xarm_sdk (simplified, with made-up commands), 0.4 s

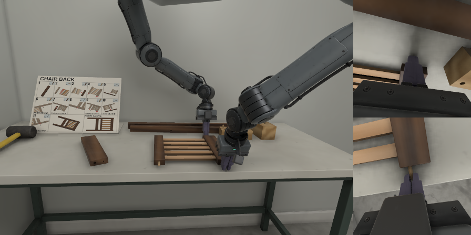R 55 -173 17, 36 20 -91, 49 -87 0, 6. L 326 -19 18, -23 -13 -97, 50 -87 0, 0. Base. Camera -615 -281 349, 88 40 -25, 42 -91 4
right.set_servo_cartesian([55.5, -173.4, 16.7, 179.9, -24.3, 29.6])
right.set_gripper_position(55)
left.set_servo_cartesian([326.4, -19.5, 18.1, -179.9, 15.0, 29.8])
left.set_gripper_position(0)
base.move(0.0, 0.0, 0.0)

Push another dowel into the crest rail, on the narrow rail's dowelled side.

right.set_servo_cartesian([63.7, -169.0, 15.6, 179.9, -24.7, 29.6])
right.set_gripper_position(1)
left.set_servo_cartesian([321.9, -21.1, 19.1, -179.9, 15.0, 29.8])
base.move(0.0, 0.1, 0.0)
